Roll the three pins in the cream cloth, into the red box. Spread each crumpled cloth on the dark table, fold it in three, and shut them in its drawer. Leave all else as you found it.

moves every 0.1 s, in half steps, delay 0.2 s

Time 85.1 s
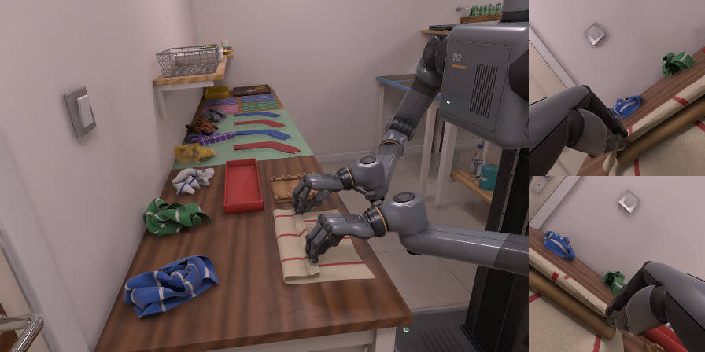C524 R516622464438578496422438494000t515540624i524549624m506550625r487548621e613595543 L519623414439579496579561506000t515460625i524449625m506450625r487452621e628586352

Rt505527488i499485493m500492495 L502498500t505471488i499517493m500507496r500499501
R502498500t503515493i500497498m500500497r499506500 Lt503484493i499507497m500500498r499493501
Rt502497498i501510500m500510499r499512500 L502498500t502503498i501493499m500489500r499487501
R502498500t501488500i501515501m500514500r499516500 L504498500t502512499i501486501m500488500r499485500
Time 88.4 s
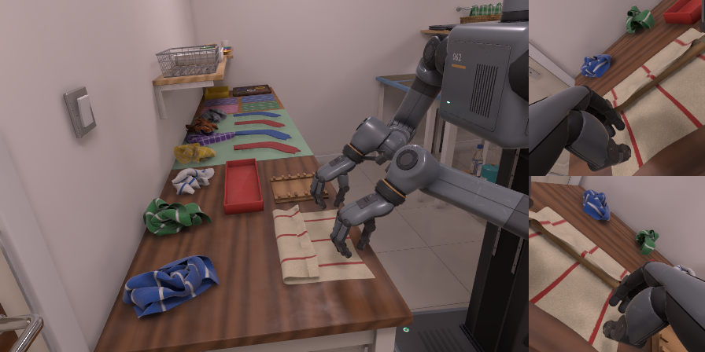C524 R538620465495600500400495492022t517528624i525566625m506566625r486566621e613596541 L541621415495600499600505507021t517472624i525435624m506434624r486434621e626580346

R502504500 L502504500500500498500
hold
hold
hold
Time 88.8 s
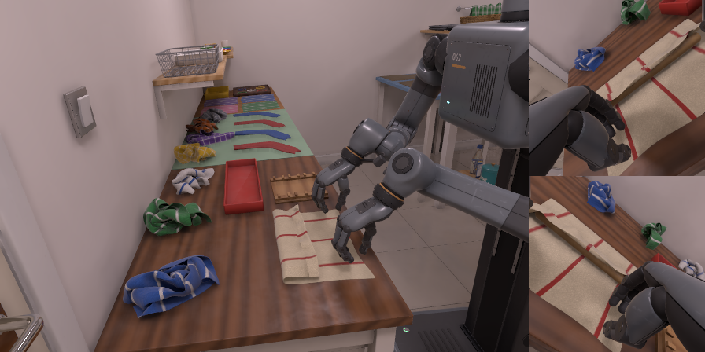C524 R539623465500600500400500492022t517528624i525566625m506566625r486566621e613596540 L542623415500600500600500507021t517472624i525435624m506434624r486434621e626580347

R500504500 L498504500
R500508500 L498508500
R500512500 L500510500
R502512500 L500510498e498496496
R502512502 L500512498
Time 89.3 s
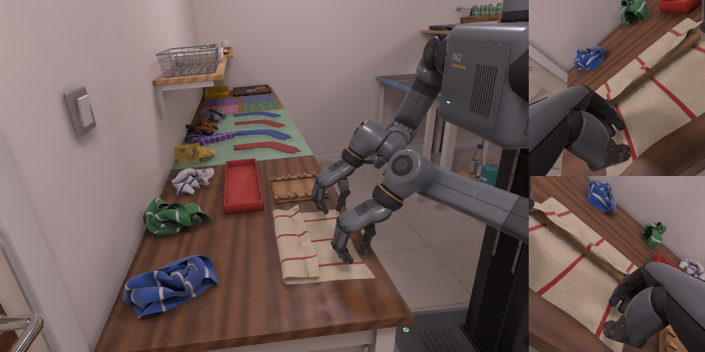C524 R539624465500600500400500492022t517528624i525566625m506566625r486566621e613596540 L542624415500600500600500507021t517472624i525435624m506434624r486434621e626580347

R500512502 L500512500
R500510500 L500512502
R502510500 L500510502
R502508500500502500500 L500508500
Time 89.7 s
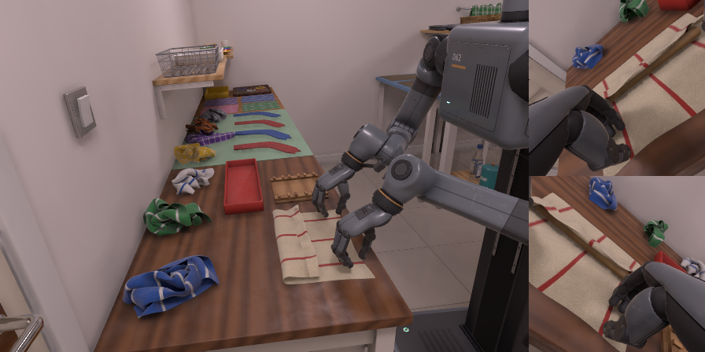C524 R539627465500600500400500492022t517528624i525566625m506566625r486566621e614597541 L542627414500600500600500507021t517472624i525435624m506434624r486434621e626580346

R500506500
L500502500
hold
L500500500
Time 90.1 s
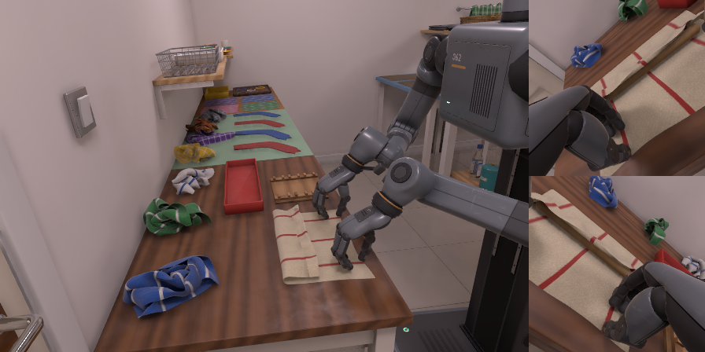C524 R539628465500600500400500493022t517528624i525566625m506566625r486566621e614597541 L542628414500600500600500507021t517472624i525435624m506434624r486434621e626581347

hold
R500502500 L500502500
R500504500 L500504500
R500506500 L500506500
R500506500 L500506500
R500506500 L500504500
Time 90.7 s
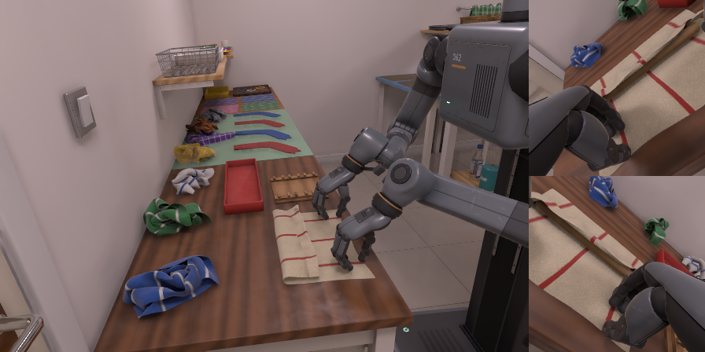C524 R539629465500600500400500493022t517528624i525566625m506566625r486566621e615597541 L542629414500600500600500507021t517472624i525435624m506434624r486434621e626581347

R500508500 L500506500
Lt500501499
R500506500
hold
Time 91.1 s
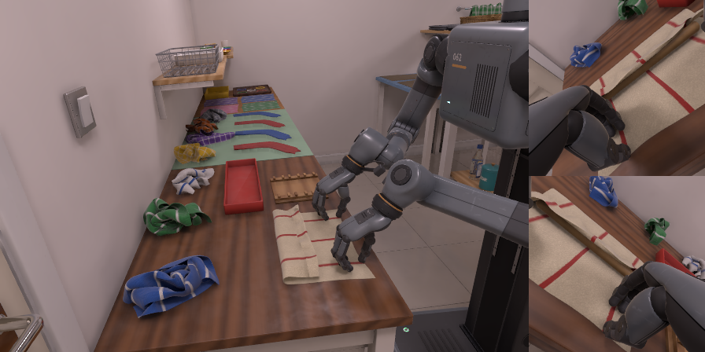C524 R539629465500600500400500493022t517528624i525566625m506566625r486566621e615597540 L542629415499600500600501507021t517471624i525435624m506434624r486434621e626581347

Lt500501500
Lt500497500i500501500m500501500r500505500
Lt501492498i500503499m500502499
Rt500504500i500496500m500496500r500496500 Lt501486497i499507498m500504499
Rt500505500i500495500m500495500r500495500 Lt502480493i499511496m500506498
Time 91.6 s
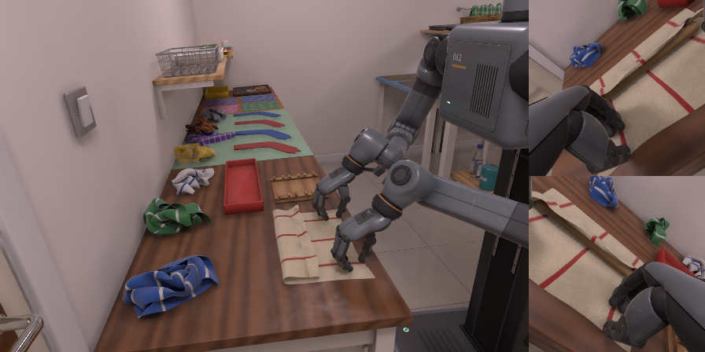C524 R539629465500600500400500493022t517528623i525566625m506566625r486566621e615597540 L542629415499600500600501507021t517472623i525435624m506434624r486435621e626581347

R498506500i500495500m500495500r500495500 L500504500t502482493i499511496m500506498r500501500
Rt501506500i500495500m500495500r500495500 L498504500i499508498m500505499r500502500
Rt501506500i500495500m500495500r500495500 Lt501492497r500503500
R498500500t501506500i499495500m500494500r500494500 Lt499513506i500494503m500498503
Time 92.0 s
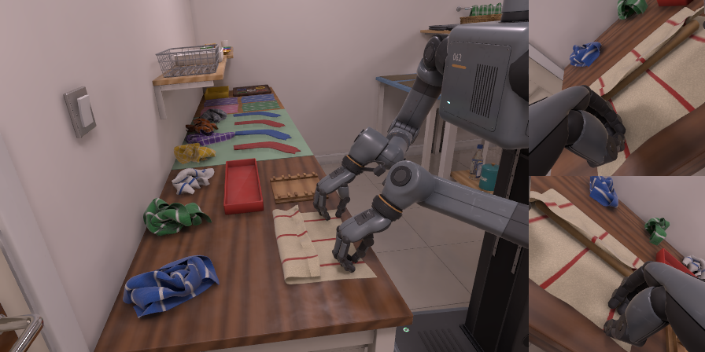C524 R539629465500600500400500493015t516530624i525561625m506561625r486561621e615597540 L542630415499600500600501507000t518454618i524444621m506440622r486439620e626581347

Rt500507500i499494500m500494500r500494500 L500502500t499509506i500497503m500500503r500504500
R498502500t500506500i499494500m500494500r501494500 Lt500506504i500498502m500502502r500504500
Rt500506499i499494499m500494499r501494500 Lt500499502i500501501m500503501r500504500
Rt500507500i499494499m500494500r500495500 Lt500498501i500503501m500505500r500504500
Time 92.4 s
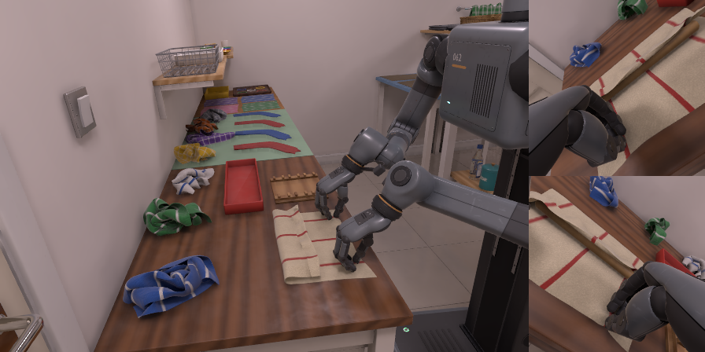C524 R539629465500600500400500493002t517536624i524555625m506555625r487554621e614597540 L542630415499600500600501507001t517460622i524443623m506442624r487443621e626581347

Rt500507500m500496500 Lt500497500m500505500r500504500
Rt500505499i500498499m500499499 Lt500496500i500505500m500505500r500504500
R498498500500500498500t502515495i499491497m500495498 L498504498500500498500t500495500i499506499m500505500r500504500
R496494500500500496500t503524490i499485494m500492496 L498500500500500496500i499506499
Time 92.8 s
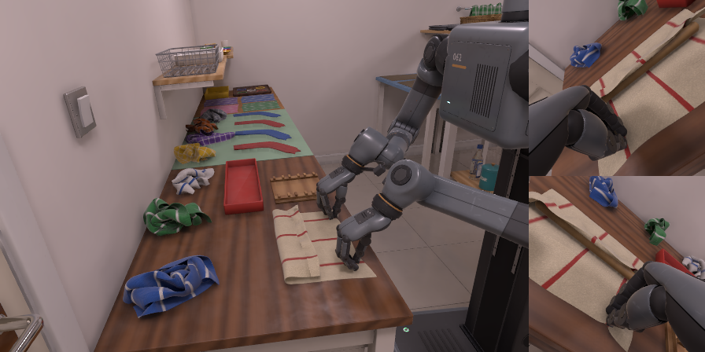C524 R539629465500600500400500493000t516540625i524551625m506549626r487548621e614597540 L542629415499600500600501507000t517459624i524445625m506447625r487448621e626581347

R494490500500500496500t504530486i498481492m500490495 L496494500500500496500t501491497i499506498m500503498r500502500
R494488498500500496500 L496490500500500496500t503479492i499513495m500507496
R496486498500500496500t505528487m500491495 L496486500500500496500t504470486i499518492m500509495
R496486500500500496500t501500499i500499499m500501499r500502500 L496484500500500494500t504472487
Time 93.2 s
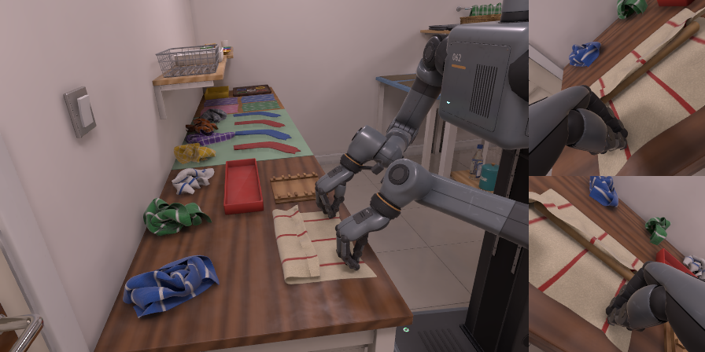C524 R538628465502600500400502493000t516543624i524550625m506548625r487548621e613597540 L541629415501600500600499507000t516458625i524447626m506450625r487452621e625581347

R494486500500500496500t501499500i500501500m500503499r500504500 L496484502500500494500
R494486500500500496500 L496486500500500496500t501502500i500501499m500499499r500496500
R496488500500498496500t501504499i500498499m500500499 L496488500500500496500
R496488500500498496500t501506498i500497499 L496488500500500496500m500499500
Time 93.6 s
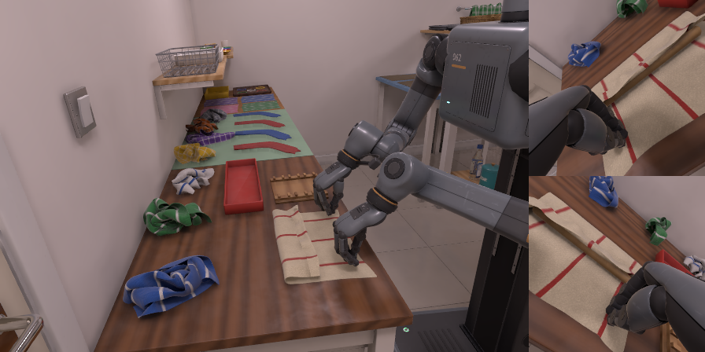C524 R538625465505600500400505493000t516541624i524551625m506549625r487549621e611597538 L540626415505600500600495507000t516455624i524448625m506450625r487452621e623581347

R496488500502500496500t501504499i500498499m500499500 L496488502500500496500t501494497i500505498m500501499
R496490500t501502499 L496490502500500496500t501494498
R498496500500500498500 L498494500t501497499i500503499m500501500
Lt501496499i500503499
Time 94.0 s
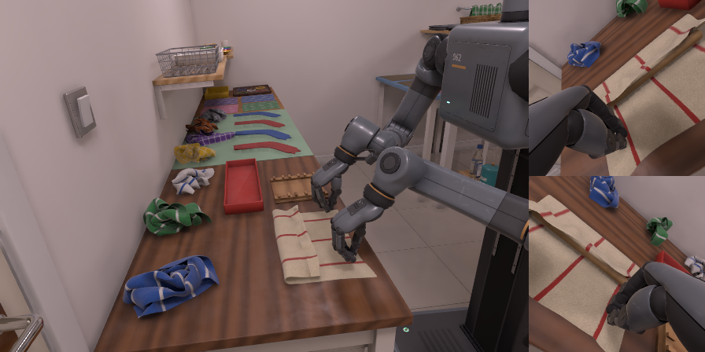C524 R537622465508600500401508493000t516542624i524553625m506551624r487551621e609597537 L540623415508600501599492507000t516458624i524447625m506449625r487449621e621580347

Rt501503499 Lt501497499
Rt501504499i500497499 Li500502499
Lt500498499
hold
Rt501503499i500498500 Lt500497499i500503499
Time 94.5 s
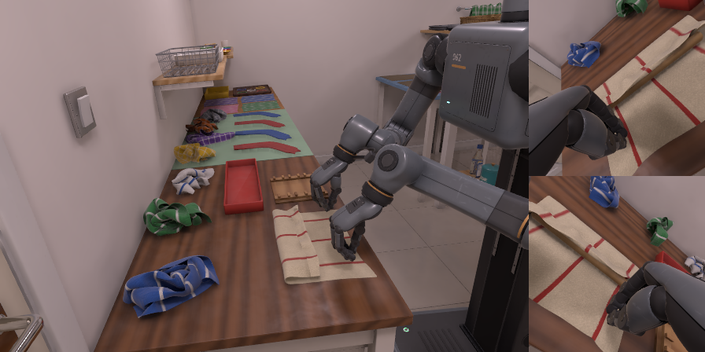C524 R536621464509600501401509493000t516541624i524552625m506551625r487551621e608597537 L539622415509600501599491507000t516458624i524447625m506449625r487449621e620580348

hold
Rt500502499i500498499
hold
hold
Rt501504499
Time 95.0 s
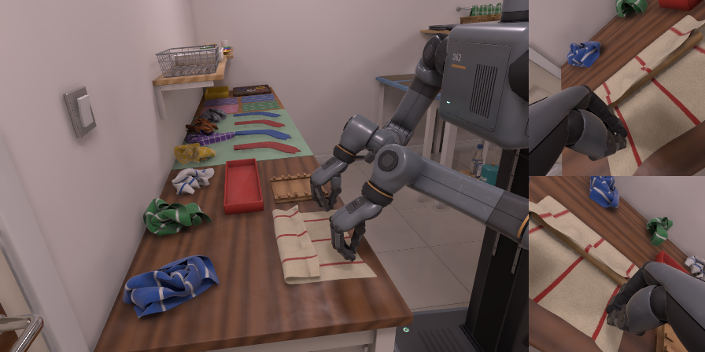C524 R536621465509600501401509493000t516541624i524552625m506551625r487551621e608597537 L539622415509600501599491507000t516458623i524447625m506450625r487449621e620580348

Ri500498499
Rt501504499
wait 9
Li500502500
hold
hold
Lt500498499i500502499
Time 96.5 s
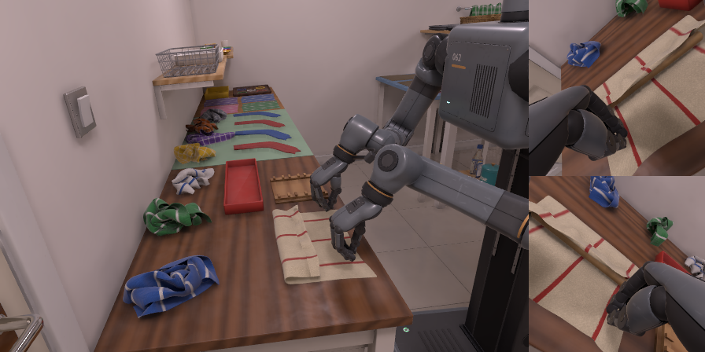C524 R536621465509600501401509493000t516542624i524552625m506551625r487551621e608597537 L539622415509600501599491507000t516458623i524447625m506450625r487449621e620580348

hold
hold
Lt500496498i500502499
hold
Lt500497499
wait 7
Rt500500499i500503501m500499499
Rt499486502i501518504m500492489r500497497
Rt498470503i503536503m500487472r501485479
Rt499452499i504545497m500493459r501484459
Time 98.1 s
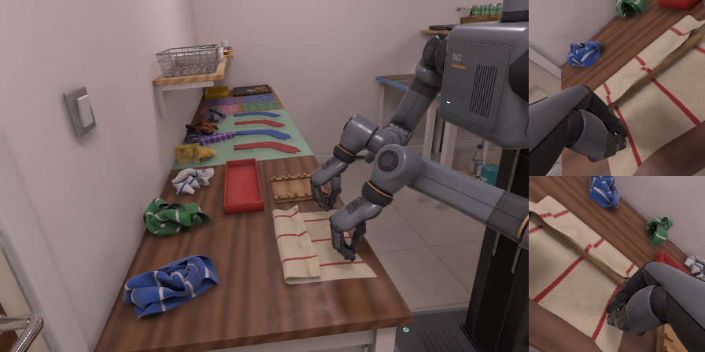C524 R536621465509600501401509493000t516541623i524553625m506551624r487551621e608597537 L539622415509600501599491507000t516458623i524448625m506450625r487449621e620580348

Rt501463497m500501467r500493457
Rt502474495i502518495r499504470
hold
Rt501495499m500502497
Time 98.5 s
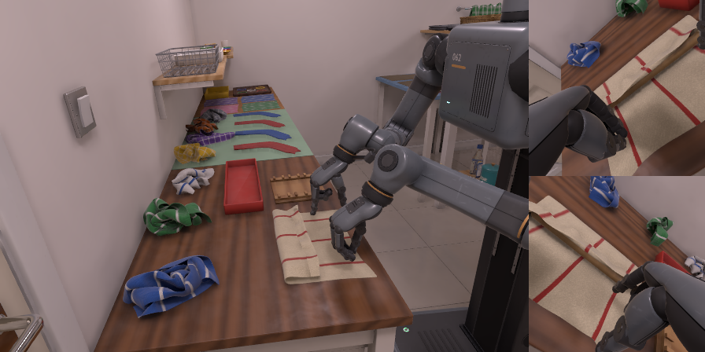C524 R536621465509600501401509493054t515498625i528596626m506540582r488535581e608597537 L539622415509600501599491507000t516458623i524448625m506450625r487449621e620580348

Rm500501497r500501498
Rm500501498
Lt500502501i500495502m500501499
Lt500517503i502480504m500509486r501507493
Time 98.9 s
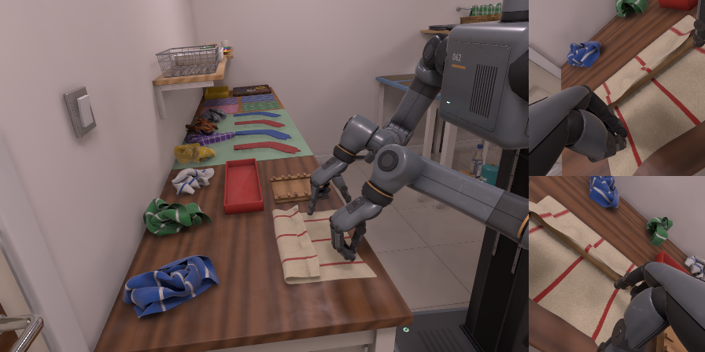C524 R536621465509600501401509493069t517487622i529601625m506544576r487540567e608597537 L539622415509600501599491507000t516458623i524448625m506450625r487449621e620580348

Lt498533503i503466503m500512468r501517475
Lt497545499i504456497m500506460r500514457
Lt501535497m500498470r499502457
Lt502524495i502482495
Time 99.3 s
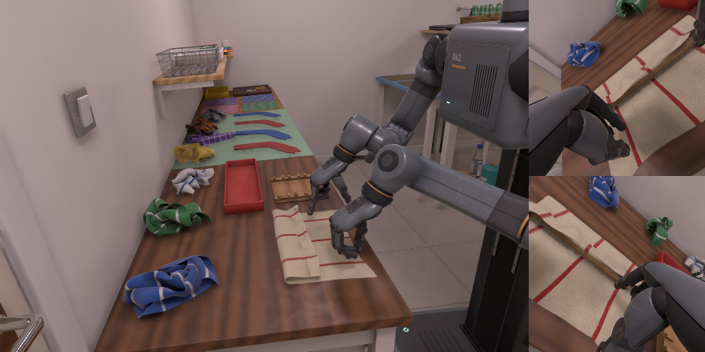C524 R536621465509600501401509493069t517487622i529601625m506544575r487540566e608597537 L539622415509600501599491507015t516475626i526427629m506460608r488458610e620580348

hold
Lm500498497r500498498
Lt501501500m500498497
R500498500500498500500t500504501i500499500 Lt501490502i500501500m500499498
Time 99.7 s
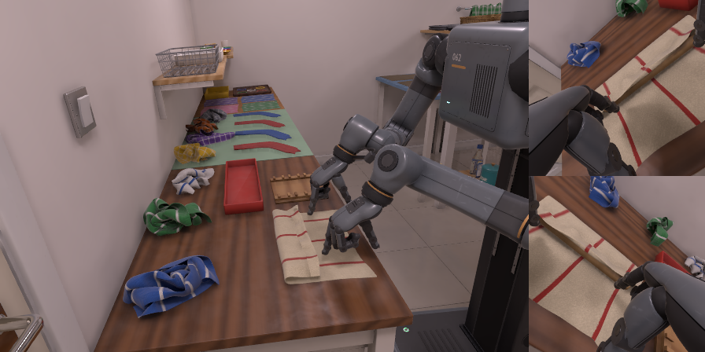C524 R536621465509600501401509493069t517487622i529601625m506544575r487540566e608597537 L539622415509600501599491507067t516512622i529398625m506458578r487461567e620580348

R502498502500492502500t500510502i500493500 L502498498500508502500t500484502i499507500
R504496504500486504500t500515502i499491500 L504496496500516504500t500488501i499509500
R506496504500482506500i499492499 L506494496500518506500t500492500i499508499
R506496504500480506500t500507500i499492499 L506494496500520506500i499509499
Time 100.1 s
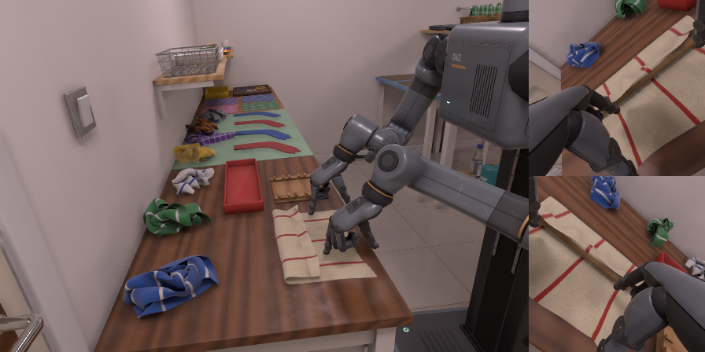C524 R536621465508600501401508490064t517491623i528598626m506544575r487540566e608597537 L539622415508600500600492505060t517506623i528402626m506456575r487459567e620580347

R506496504500478506500i499490499 L506494496500522506500i499510500
R504496504500476506500t500503498i499489500 L506496494500524506500t500497498i499512500
R506496504500474506500t500508499i499488500 L506496494498526506500t500491500i499512500
R506496504500474506500t500510500i499489500 L506496494498526506500t500488500i499511500
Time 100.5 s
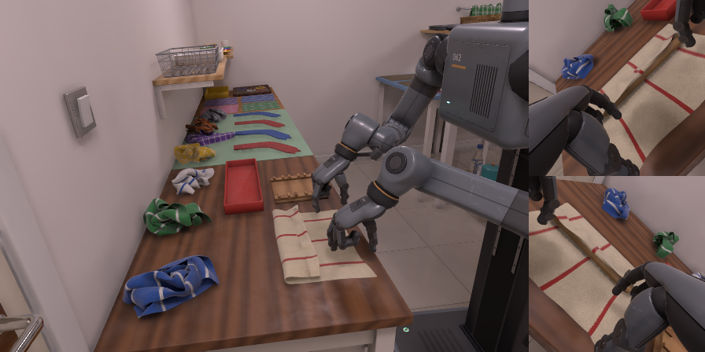C524 R537620466504600502403504475044t517504624i527585625m506544575r487540566e610595543 L541621414504600499599496489045t517497624i527415625m506456575r487459567e623575343

R506498504500472508500t499511500i499495500 L506496496500526506500t500489500i500505500
R506498506500472508500t500510500i500496500 L506496496500528506500t500491500i500504500
R506498504500472506500t500508500 L506498494500530508500t500492500e507458476
R506498504500470506500t500500499i499495499 L506498494500530508500t500497499i499508498m500500499r500500499
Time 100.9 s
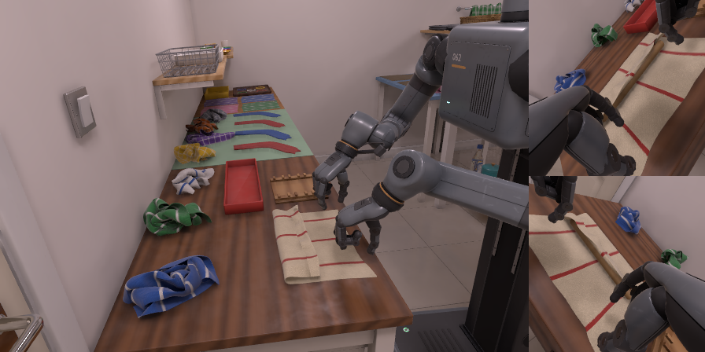C524 R538620467498600502410499456028t517514624i526572625m506544575r487540566e611591549 L542620413499600498596500470027t517486624i526428625m506456575r487459567e626569338

R506498504500470508500t500508498i499488497m500500497r500500498 L506498496500530506500t499500500i500501500m500500499r500501500
R506500504500470508500t499500500i500500501m500500499r500500501 L506498498500530506500t500499500i500501500m500499500
R504500502502470506500t501508499i500495499m500500499r500500499 L506498496498530506500t500490498i499507498m500500498r500500498
R504500502502470506500t500500501i501507501m500500502r500500501 L504500496498530506500t500498500i500498500m500500501r500499500
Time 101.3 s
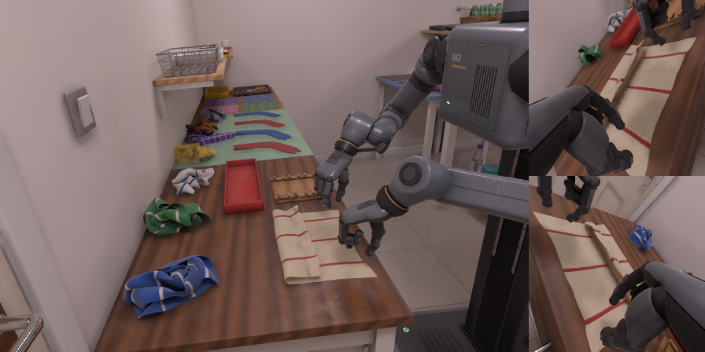C524 R539619467492600501422494438018t517521623i525565624m506544574r487540566e612586556 L543620411493600498586505450018t517480623i525433624m506456574r487460567e627561334

R504500502500470506500 L504502496498530506500
R506500502500470508500 L504502498498530508500r500500501
R504500500502470508500t500499500 L504500498498530508500
R504502500504470508500 L506502498498530506500
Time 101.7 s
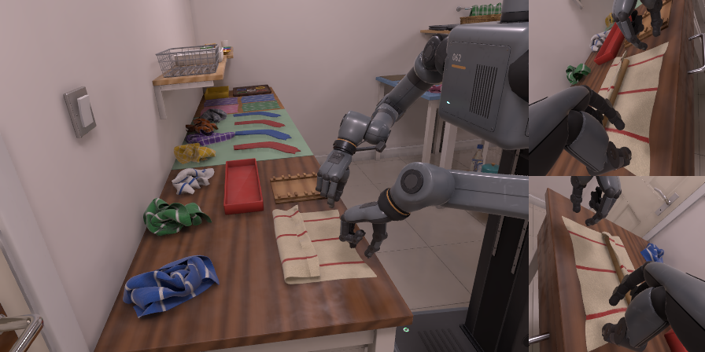C524 R540619468487599499438492422016t517524623i525568624m506544575r487540566e610581562 L544619411487599498572508431016t517476623i525432624m506456575r487459566e627553331

R504504500504470508500 L504502498496530506500
R504504500506470508500 L504504498494530508500
R504506500506472508500 L504506500494528508500
R504506500506474508500 L504506500494526508500
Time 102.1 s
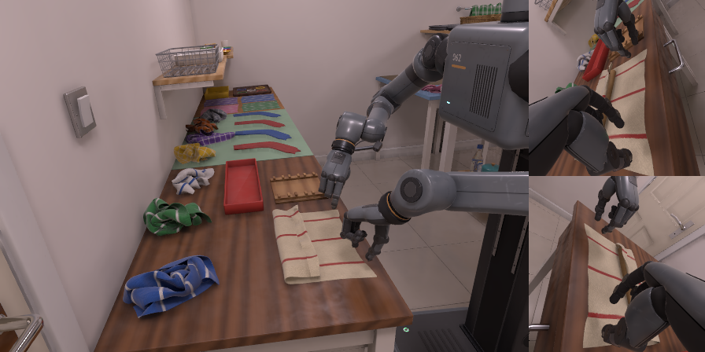C524 R541619468482598498456490411018t517523623i526570625m506544575r487540567e607574567 L544620411482598499557510418018t517478623i526430625m506456575r487460567e624545329

R504506500506474508500 L504506498492526506500
R504506500508474508500 L504506500492526506500
R502506500508476508500 L502506500494524508500
R502508500506478506500 L502506500494522508500
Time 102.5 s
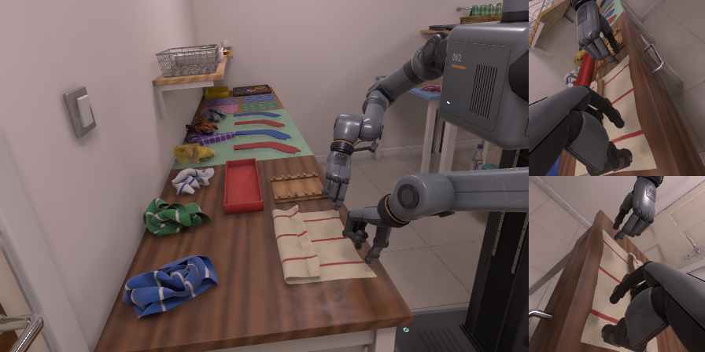C524 R541621468475597498476492403018t517523623i526570625m506544575r487540567e603569569 L545621410475597498538508408018t517478623i526430625m506456575r487460567e621541329

R502506500506480506500 L504506498492522506500
R502506500506480508500 L504506500492520506500
R502506500506482506500 L502506500494518506500
R502504500504484504500 L502506500496516504500
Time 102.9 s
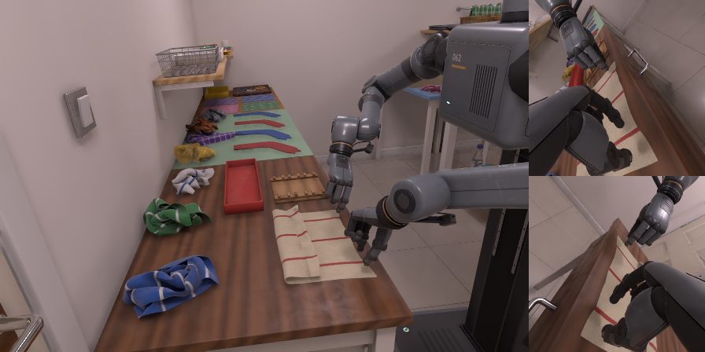C524 R542622468470595498494496400018t517523623i526570625m506544575r487540567e600565569 L545622411470595498520504402018t517478623i526430625m506456575r487460567e618538329

R502502500
L502502500
R500500500500500500500
R500500500
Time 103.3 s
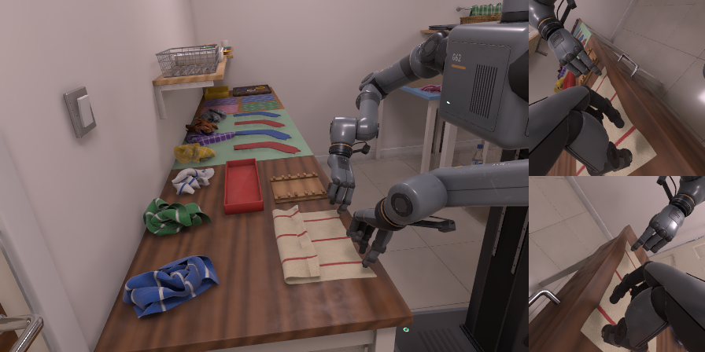C524 R542623468466594497507499400018t517523623i526570625m506544575r487540567e597563570 L545623410466594498507500400018t517478623i526430625m506456575r487460567e616537329

R500502500500502500500
R500506500498508500500 L498506500502494500500
R498508500494512500500 L496510500506488502500
R498510500492514500500 L498510498508484500500
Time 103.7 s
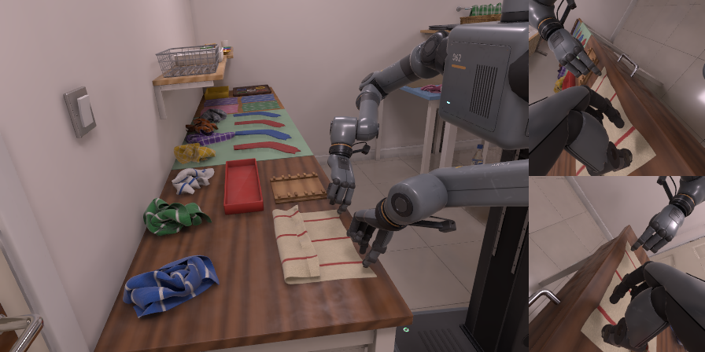C524 R542623468466594497507500400018t517523623i526570625m506544575r487540567e598563570 L545623410466594498508500400018t517478623i526430625m506456575r487460567e616537329

R498510500492516500500 L498508500508484500500
R498510500494516502500 L498510500508486502500
R498512500494514502500 L496512500508486502500
R498512500492514500500 L496512498508486500500
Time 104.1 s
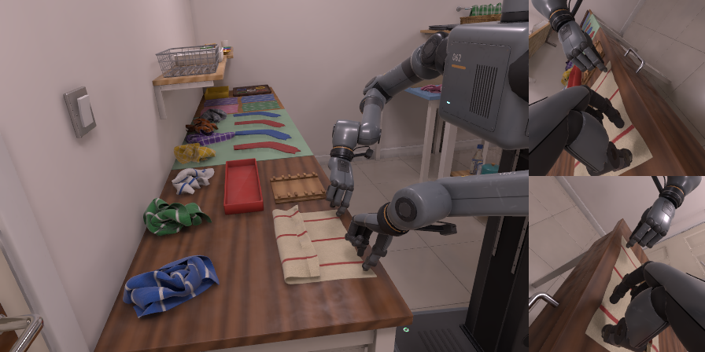C524 R541625468466594496496495400018t517523623i526570625m506544575r487540567e602567569 L545625410466594499518505402018t517478623i526430625m506456575r487460567e619541329

R498506502496510500500 L498506500
R498502500
L500500500500498500500
hold
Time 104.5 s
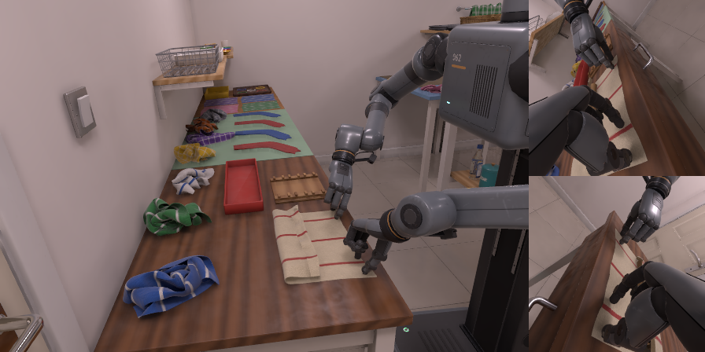C524 R541628468466594495486490401018t517523623i526570625m506544575r487540567e607572568 L544628410466594501526511404018t517478623i526430625m506456575r487460567e622546329

hold
hold
R502502500 L500502500
R500504500 L500504500
R500506500 L500506500
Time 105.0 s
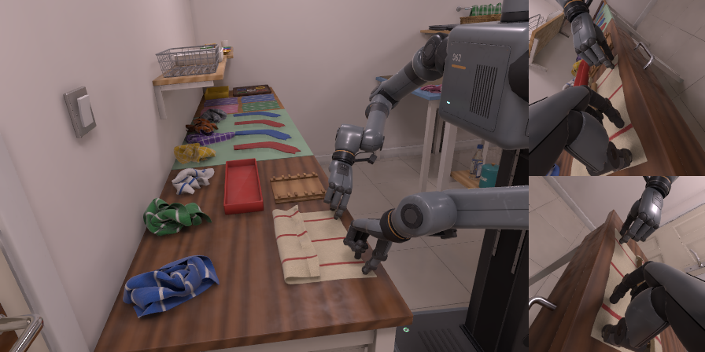C524 R541628468466594496486490401018t517523623i526570625m506544575r487540567e606572568 L544628410466594501527511404018t517478623i526430625m506456575r487460567e623546330

R500506500 L500506500
R500508500 L500506500
L500506500
Lt501500500
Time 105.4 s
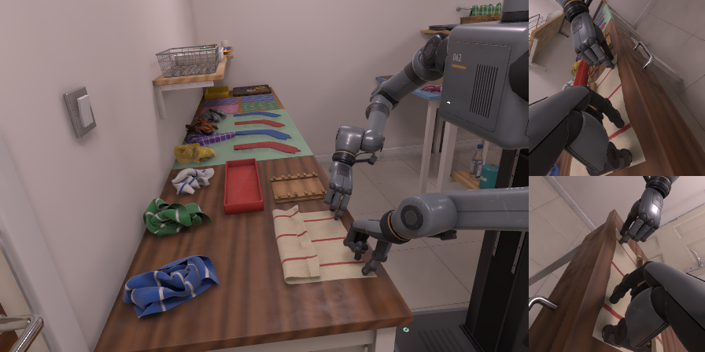C524 R541628468465594496486490401018t516523623i526570625m506544575r487540567e607572568 L544628410465594501527511404018t516478623i526430625m506456575r487460567e623547330

hold
Rt502499501
hold
Lt502500501
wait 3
Rt502502500i500499500 Lt502497500i500501500
Rt501505500i500496500 L500506502t501494500i500504500
R500506498
R500506496t501506500i500496500 L498504506t501493499i500504500
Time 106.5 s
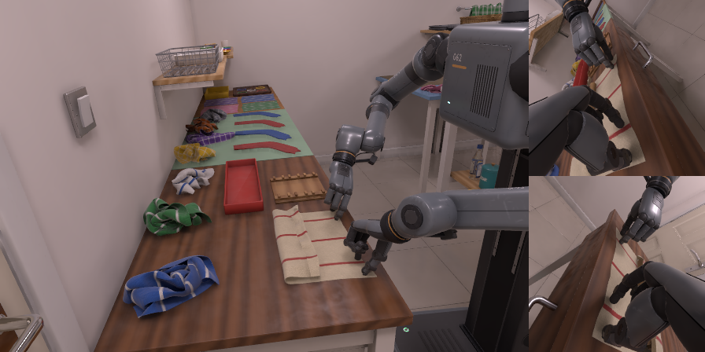C524 R541628468465594496486491401018t516523624i526570625m506544575r487540567e606572568 L544628410465594500527510404018t516477624i526431625m506456575r487460567e623547330

R498506494t501506500i500496500 L498504506t501494499i499504500
R498506494i499496500 L498504506t501494500i499504500
R500506494t501506500i499496500 L500504504t501496500i500504500
Rt502507499i500496500 L500502504t501496500i499504500
